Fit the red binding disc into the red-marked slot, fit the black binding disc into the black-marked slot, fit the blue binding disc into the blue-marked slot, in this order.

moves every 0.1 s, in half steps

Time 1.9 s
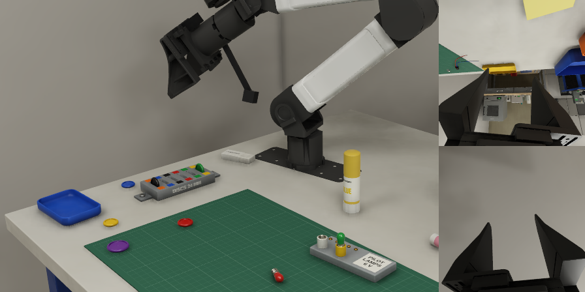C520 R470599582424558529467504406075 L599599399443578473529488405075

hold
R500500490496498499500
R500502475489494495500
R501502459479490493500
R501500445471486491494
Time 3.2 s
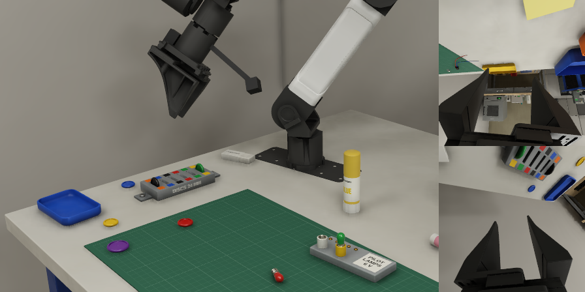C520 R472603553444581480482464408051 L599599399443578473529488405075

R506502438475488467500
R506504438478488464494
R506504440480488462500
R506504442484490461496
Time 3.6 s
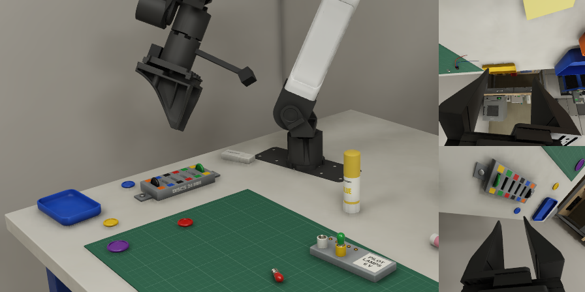C520 R473605542466587464480456413039 L599599399443578473529488405075

R506504442487490460500
R506504442491490461500
R506506442495490460500
R507508444501490459500
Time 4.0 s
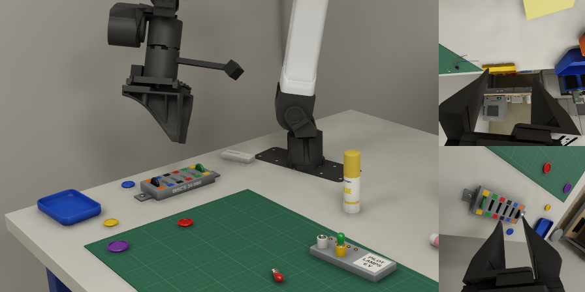C520 R475606531492590458474457413035 L599599399443578473529488405075

R508510442506490458500
R508510442512492460500
R508512438516490461500
R507514436517490461500
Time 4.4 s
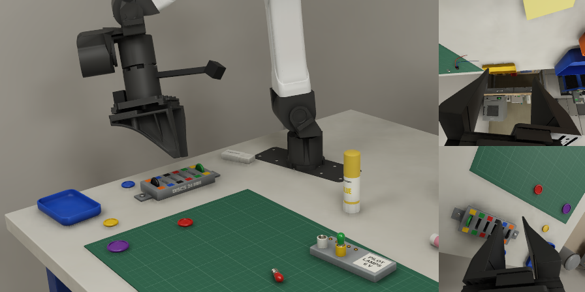C520 R476608522517591462470468410035 L599599399443578473529488405075

R508518430521490464500
R507520426524490467500
R508522424525490471500
R507524428522490474500
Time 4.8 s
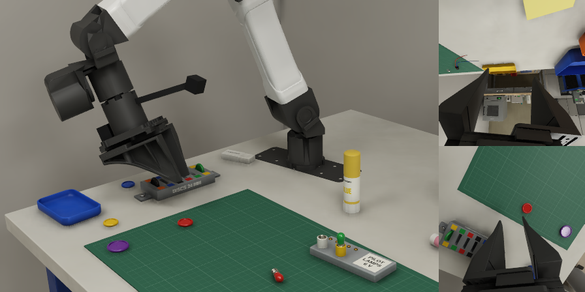C520 R478611506542588477471489405035 L599599400443578473529488405075

R507524444517492479500
R503524460511496486500
R504518476508498492500
R503510488
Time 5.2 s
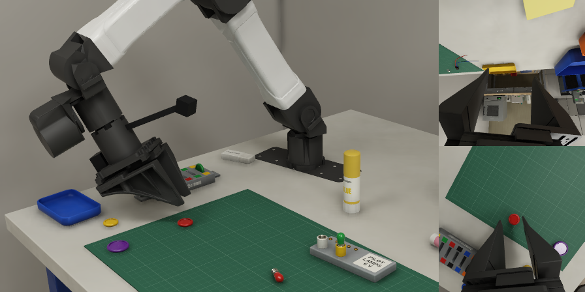C520 R479615497550585485474499403035 L599599399443578473529488405075

hold
hold
R502518500504508493500
R502532500507514487500
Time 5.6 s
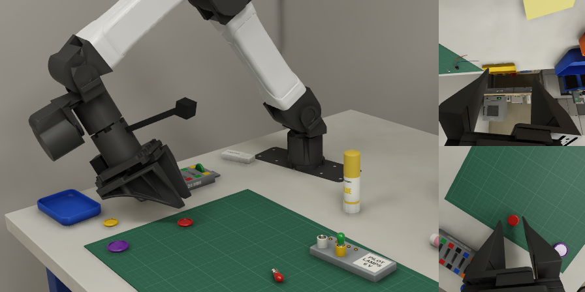C520 R479616497551585486474499403035 L599599400443578473529488405075

R506538501507514487500
R503536503504510491500
R501532502
R500532500
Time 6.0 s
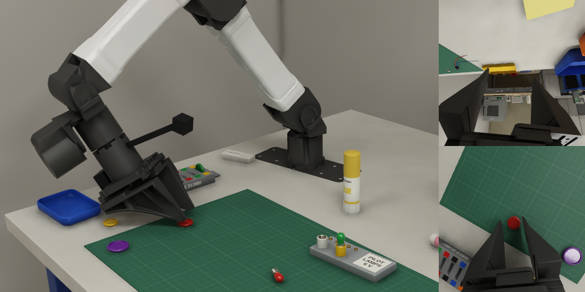C520 R479621497554583485468504405035 L599599399443578473529488405075

R502528500
R502522499
R500516498
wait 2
R500516498501504496497
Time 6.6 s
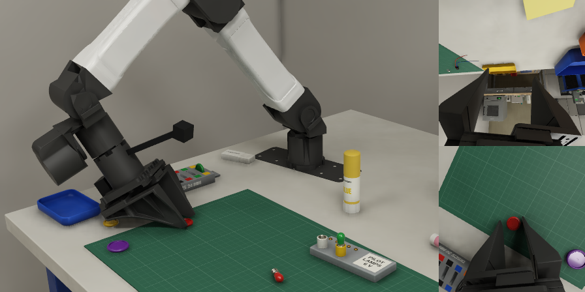C520 R479624497554583485468504405035 L599599399443578473529488405075

hold
hold
R500516500501502496497
hold
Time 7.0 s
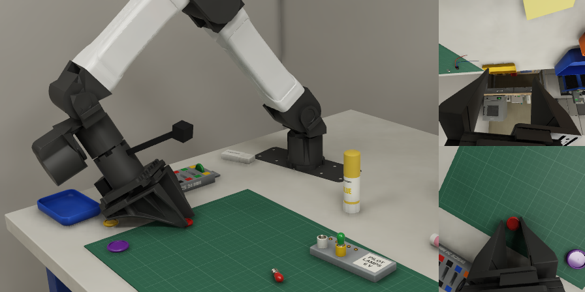C520 R479624497555582485468504405029 L599599399443578473529488405075

R500516500500502498497
hold
R502516500500502498497
hold
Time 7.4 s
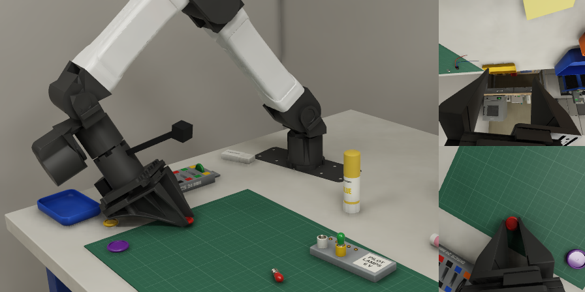C520 R479623497555582484467504406024 L599599399443578473529488405075

hold
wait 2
R498492501500500502500
R496470501495500503500
R496460507488498507500
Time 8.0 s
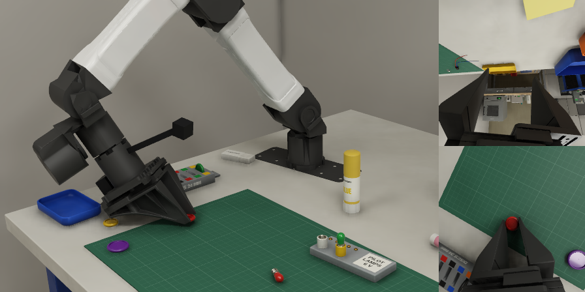C520 R480622497556582484468504406024 L599599399443578473529488405075

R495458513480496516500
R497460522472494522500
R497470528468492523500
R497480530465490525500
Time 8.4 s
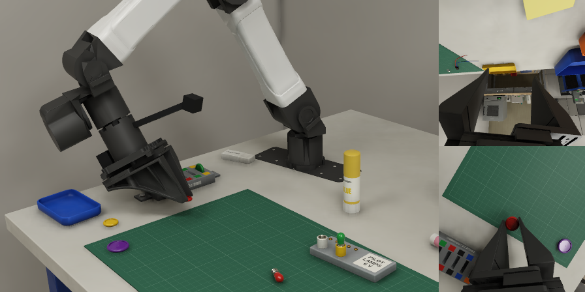C520 R479616502546584472473483405024 L599599399443578473529488405075

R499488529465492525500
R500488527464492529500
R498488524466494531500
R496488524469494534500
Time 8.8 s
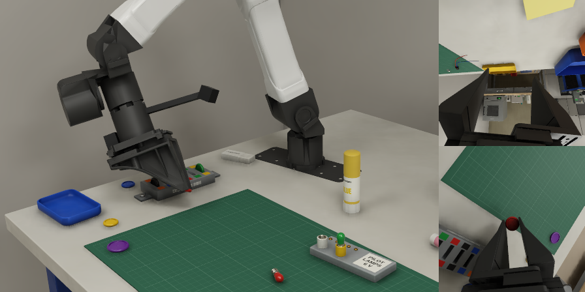C520 R479615508532584456484459410024 L599599399443578473529488405075

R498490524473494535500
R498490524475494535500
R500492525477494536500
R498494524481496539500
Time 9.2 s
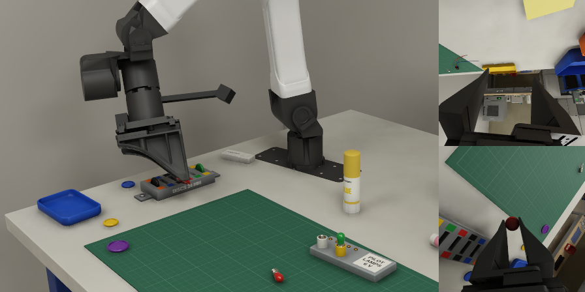C520 R478614512515582445498445417024 L599599399443578473529488405075

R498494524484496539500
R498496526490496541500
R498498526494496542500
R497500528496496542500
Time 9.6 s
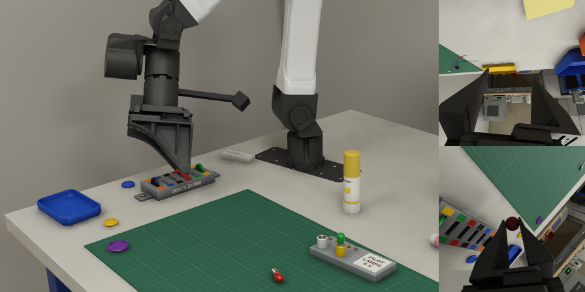C520 R478614517494580440516442420024 L599599399443578473529488405075

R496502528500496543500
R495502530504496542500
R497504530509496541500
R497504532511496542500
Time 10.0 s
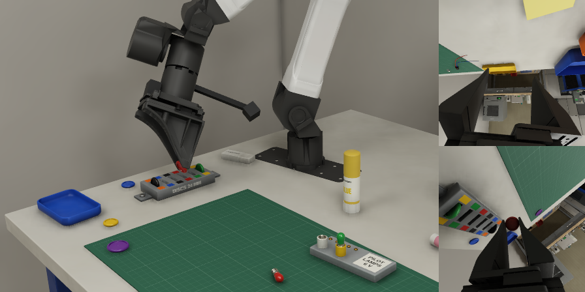C520 R477614522475577442533450420024 L599599399443578473529488405075

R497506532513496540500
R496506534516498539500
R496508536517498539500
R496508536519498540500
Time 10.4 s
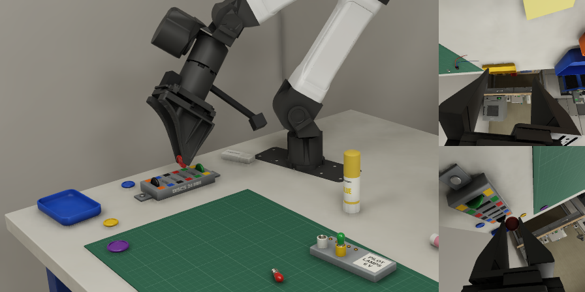C520 R476615528456573448546469417024 L599599399443578473529488405075

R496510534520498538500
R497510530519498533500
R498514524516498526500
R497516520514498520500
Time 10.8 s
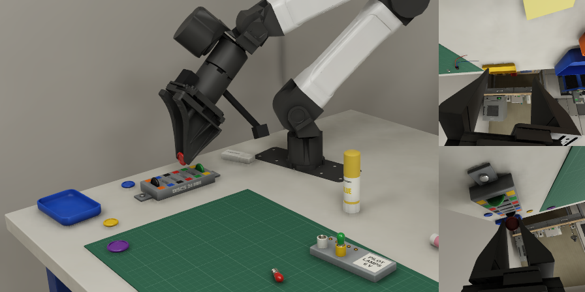C520 R476616532444569454552486416024 L599599399443578473529488405075

R499516514511498515500
R500512508
hold
hold
hold
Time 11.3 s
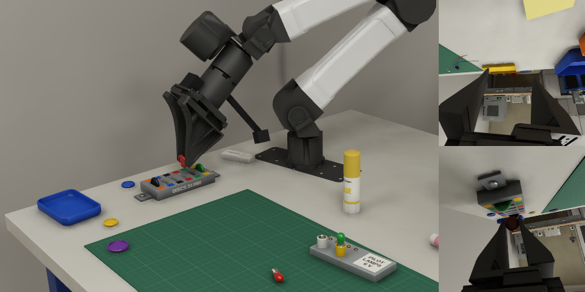C520 R476618534441567456553492416024 L599599399443578473529488405075

R497512505504500501500
R496520507
R499524506504498499500
R499522504
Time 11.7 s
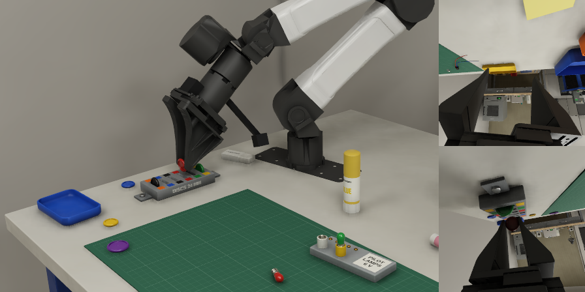C520 R476620534441568456554493416024 L599599399443578473529488405075

R499518504
R499518504
R501516504
R501512504
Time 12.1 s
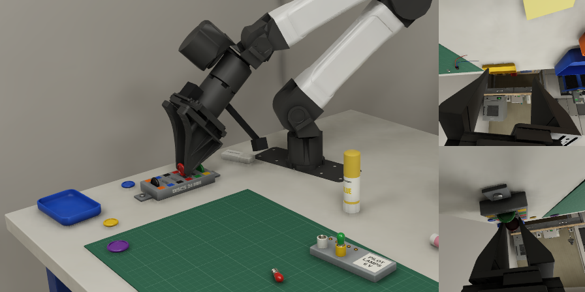C520 R475622534441568456554494416024 L599599399443578473529488405075

hold
R503514503500500498500
hold
hold
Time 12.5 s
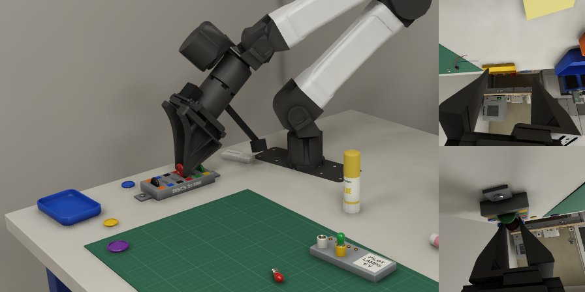C520 R475622534440567456554494416024 L599599399443578473529488405075

R505510503500500498509
hold
R507512504501500496500
hold
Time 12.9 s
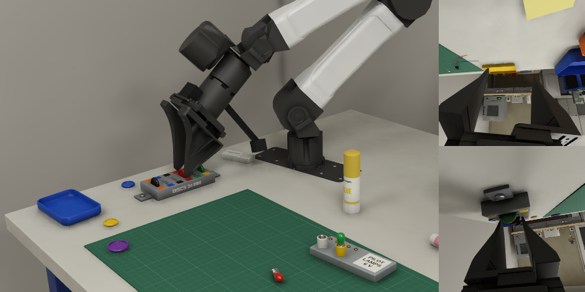C520 R475622535440567457554494416033 L599599399443578473529488405075

hold
hold
R504490501500500500500
R498472500500502502500
R493458496501510502500
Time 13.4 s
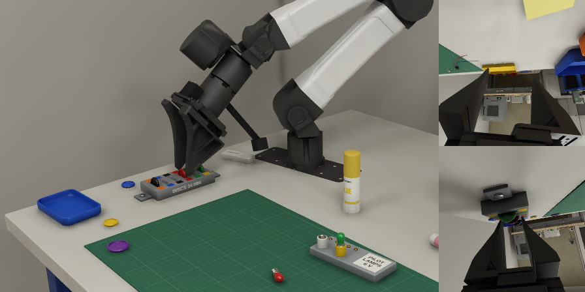C520 R475621535440567457554494416033 L599599399443578473529488405075

R484454496501520504500
R479456493501528506500
R477466493500536508494
R480480491500538508500
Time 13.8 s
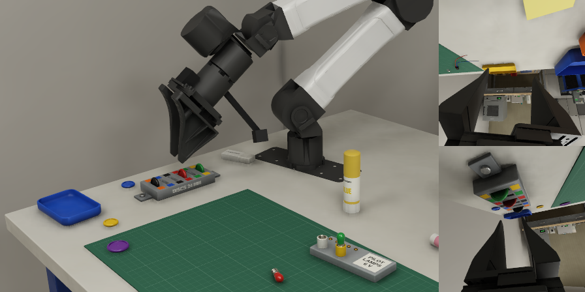C520 R473615534433567468539495408033 L599599399443578473529488405075

R479488493500540508500
R479488493500540510494
R479486493500540510500
R480486491500540510495
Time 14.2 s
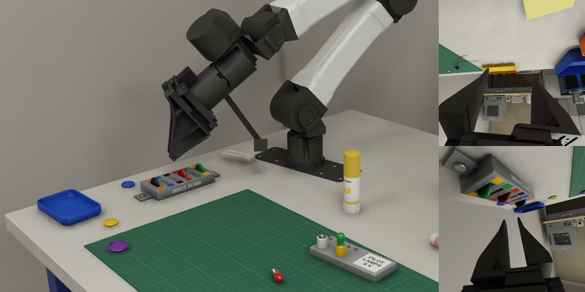C520 R470615533425565488514498401021 L599599399443578473529488405075

R480486491500540510500
R481488492502540509500
R483490494503542505500
R485490494501542502500
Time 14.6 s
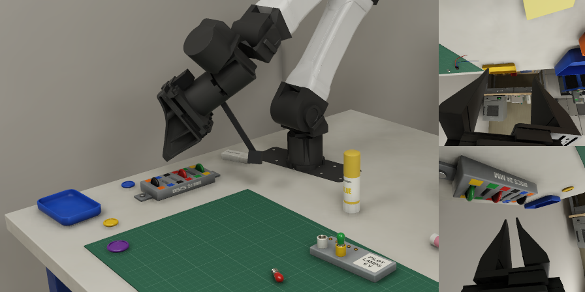C520 R468614532422562510487500401016 L599599399443578473529488405075

R487492495502540500500
R489494493501540496500
R491496494501540494500
R491496496499540494500
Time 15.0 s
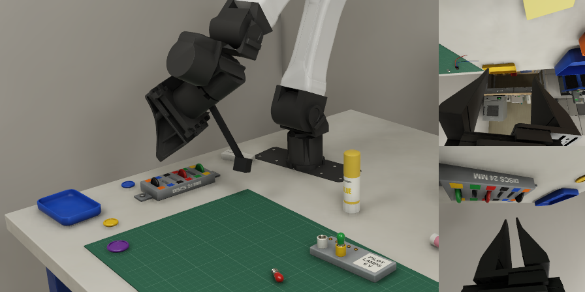C520 R466614531430564531460501408016 L599599399443578473529488405075

R490498498498540491500
R491500496496540491500
R492500492494540490500
R494502492494542490500
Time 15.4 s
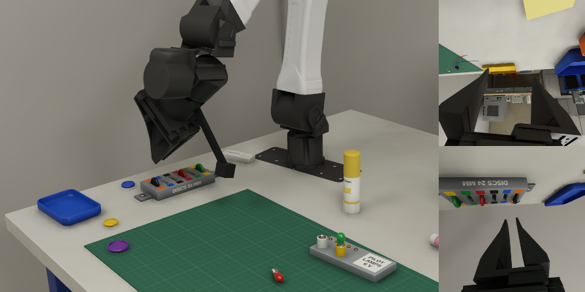C520 R465614531444569546438502422016 L599599399443578473529488405075

R494506492494540492500
R494510492496536493500
R494510492497532495500
R494512492497524497500
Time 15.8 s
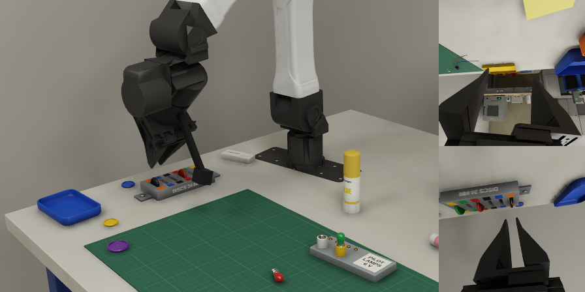C520 R464615530459572557421503439016 L599599399443578473529488405075

R495514495499516498500
R499510498499510498500
hold
R499502498
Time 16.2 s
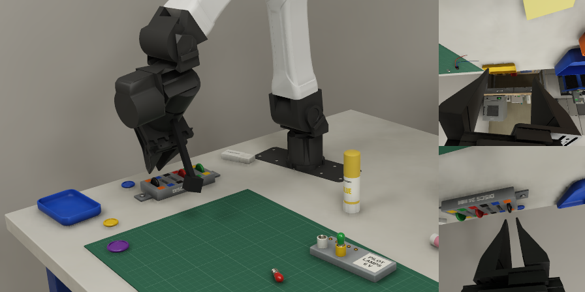C520 R464617529463572559417503445016 L599599399443578473529488405075

hold
R500502500
R501510502
R503518505
R505526505
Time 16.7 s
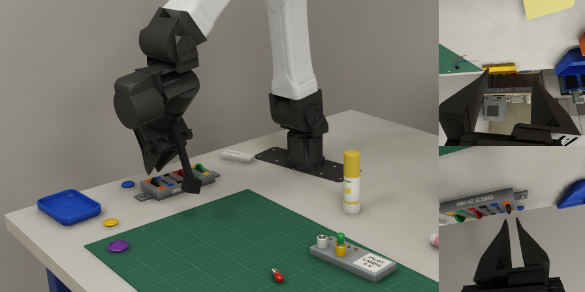C520 R463618529463572558417502445016 L599599399443578473529488405075

R509530506
R507528506
R503524503
R502520500
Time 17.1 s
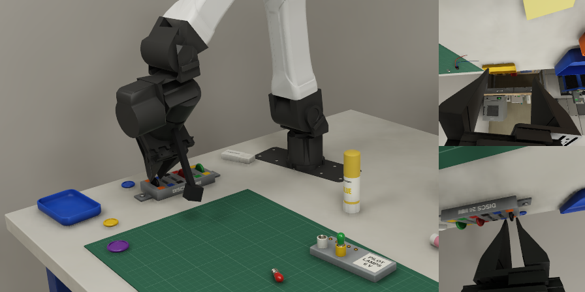C520 R464621530463572559417502445016 L599599399443578473529488405075

R504518501
hold
hold
hold
R504510501499500498497
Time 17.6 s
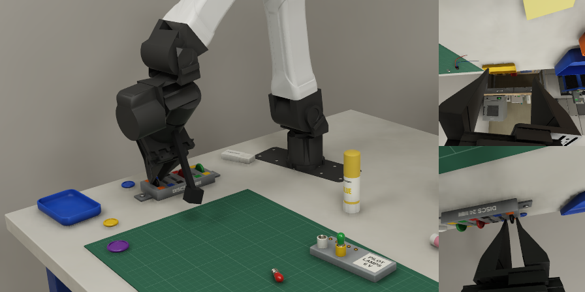C520 R464622530463572559417503445016 L599599399443578473529488405075

hold
R504508501499500498497
R502508500
R502508500499500498497
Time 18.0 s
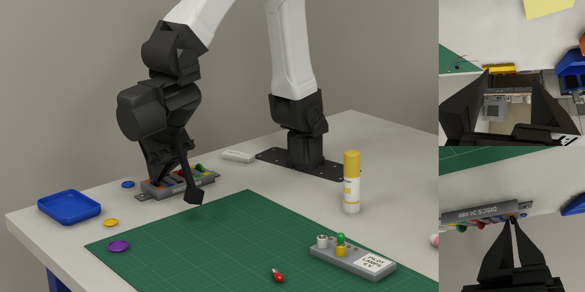C520 R464622530463572559417502445009 L599599399443578473529488405075

hold
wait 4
R502494500499502498500
R500480498496502499500
R497470497496502501500
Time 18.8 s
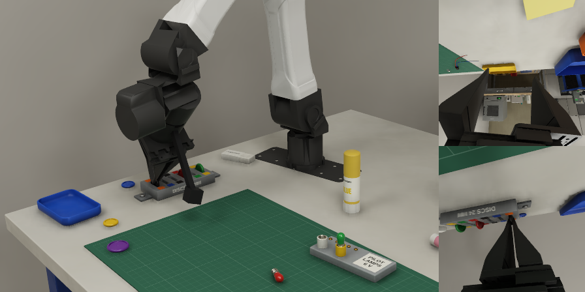C520 R464621529463572559417502445004 L599599399443578473529488405075

R499464498
R507466504500500502500
R520470513503498503500
R530480520501500502500
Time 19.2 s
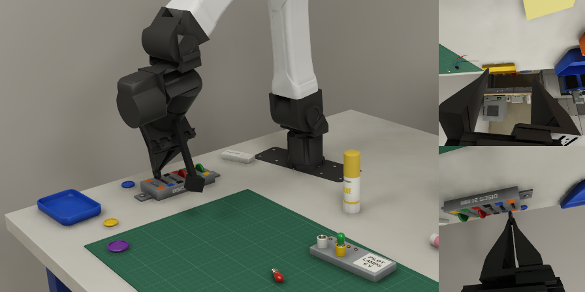C520 R465616530463572559417503445004 L599599399443578473529488405075

R541492526500500500500
R537504525499500498500
R523508516497500497500
R513508507
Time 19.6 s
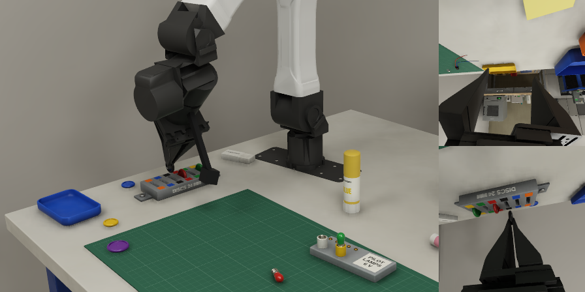C520 R470616534463572558417502445004 L599599399443578473529488405075

R508504502
hold
hold
R502508499498500501500
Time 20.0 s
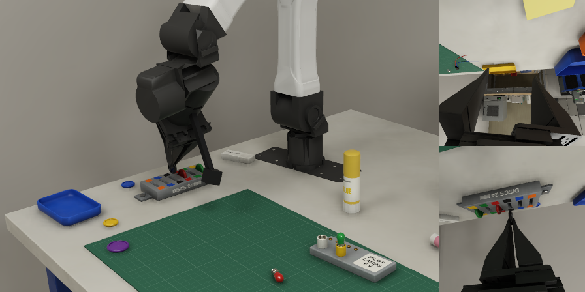C520 R471617534463572558417502444004 L599599399443578473529488405075

R503516497
R504520499498500500500
R504522499
R504526499500500498500
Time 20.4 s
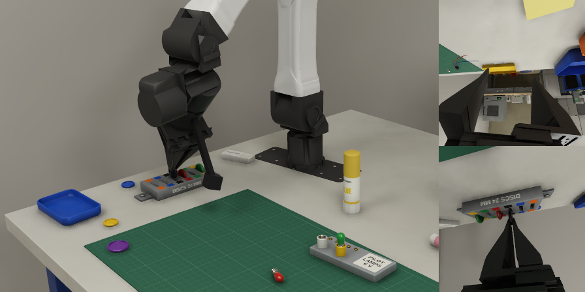C520 R471619534462572558417501444004 L599599399443578473529488405075

R504526499
R504524499
R504522499
hold
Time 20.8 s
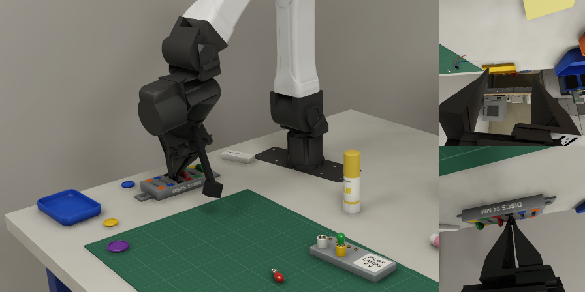C520 R471622534463572558417502445004 L599599399443578473529488405075

hold
R504514499500500498511
hold
hold
R510514502
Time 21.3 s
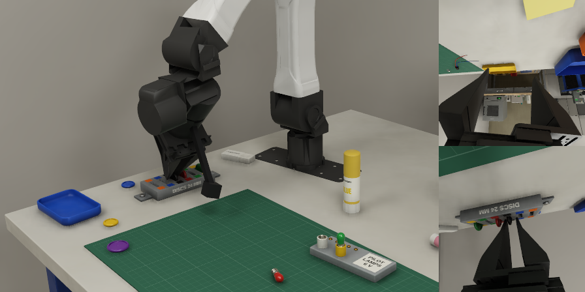C520 R470622534462572558417500444016 L599599399443578473529488405075

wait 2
R504492501499500498500
R498474500496500501500
R493466496486500507500
R485468494476502513520
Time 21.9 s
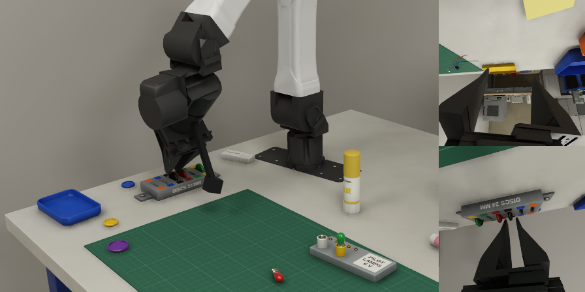C520 R471620535462573556417499444015 L599599399443578473529488405075

R482474498468504515500
R484486500464502514500
R485494501462502514500
R486498499460502513500
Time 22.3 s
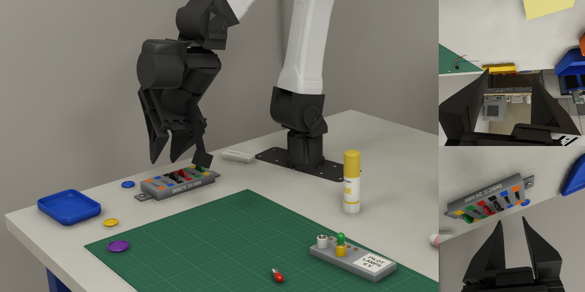C520 R467616534455579542417481448035 L599599399443578473529488405075

R484498498458502511500
R484498498458502511500
R484498496457502508500
R484500496458502504500
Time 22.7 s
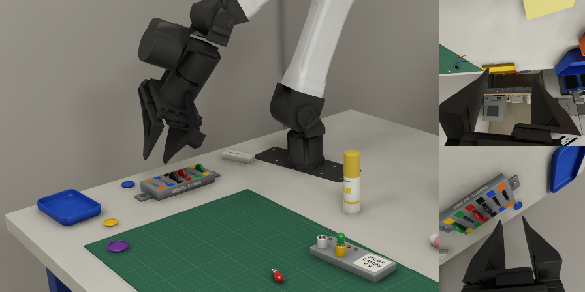C520 R463615534450585518418460460035 L599599399443578473529488405075

R486504499459502499500
R486506497458502494500
R482500498458504494500
R478494497458504494500
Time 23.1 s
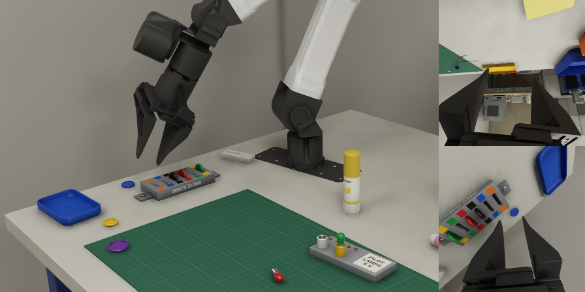C520 R460615533452588495416452475035 L599599399443578473529488405075

R482496498460504488500
R484496498461504483500
R482492500463504481500
R481492502466504480500
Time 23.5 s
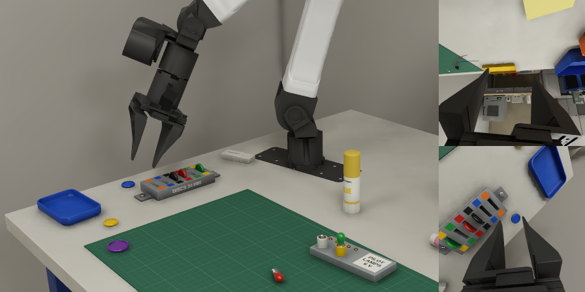C520 R458615533462589474410458490035 L599599399443578473529488405075

R481496502466504478500
R483498502467506474500
R485500505470506470500
R483500504473506467500
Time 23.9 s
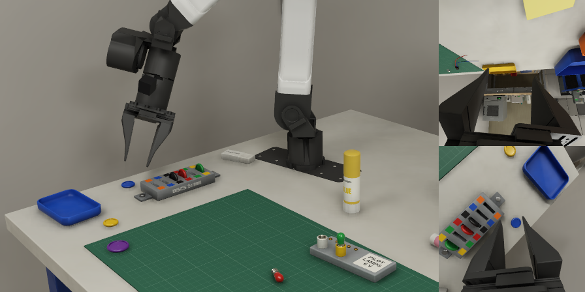C520 R455615533475587457404473501035 L599599399443578473529488405075

R483502504475508465500
R483504504477508466500
R483506504479508468500
R483508504484508474500
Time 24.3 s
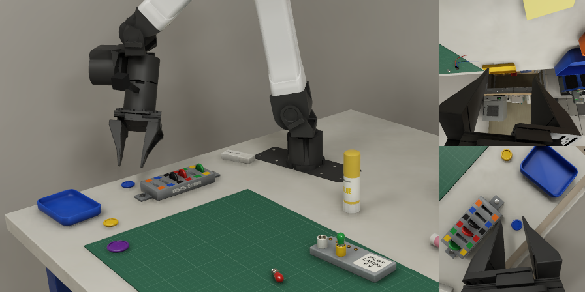C520 R452616534492583445400496508035 L599599399443578473529488405075

R487512503489506479500
R489512504491504486500
R493508503
R496502501497502495500
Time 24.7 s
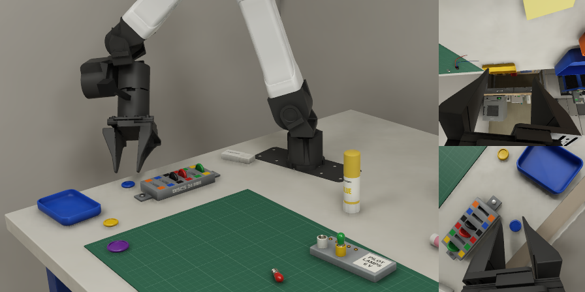C520 R450618535499581441401506511035 L599599399443578473529488405075

hold
R496500501
R498502501
R497512503
R498522508498500500500
